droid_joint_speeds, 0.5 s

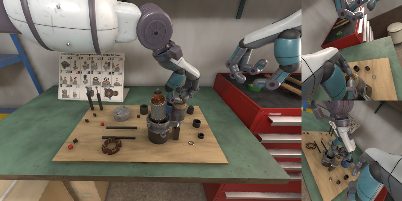R joints 4 110 58 127 106 -65 23, 570 -239 297, 0 0 -100, 84 54 0, 7, tips 24 39 134, 26 78 136, 9 54 93. L joints 152 31 -103 111 99 -52 21, 652 -90 195, 0 6 -100, -50 86 5, 3, tips 24 -42 133, 27 -75 135, 9 -55 92. Torso joints 324. Base. Camera 256 2 436, 86 2 -52, 2 -100 0

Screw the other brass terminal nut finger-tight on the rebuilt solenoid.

[0.00, 0.00, 0.00, 0.00, 0.00, 0.00, 0.00, 0.94, 0.000, 0.000, 0.000, 0.000, 0.000, 0.000, 0.000, 0.000, 0.000, -0.14, 0.01, 0.13, -0.11, 0.23, -0.07, -0.54, 1.00, 0.003, -0.021, -0.011, 0.004, 0.021, -0.011, 0.000, 0.001, -0.006, 0.000, 0.000, 0.000, 0.000]
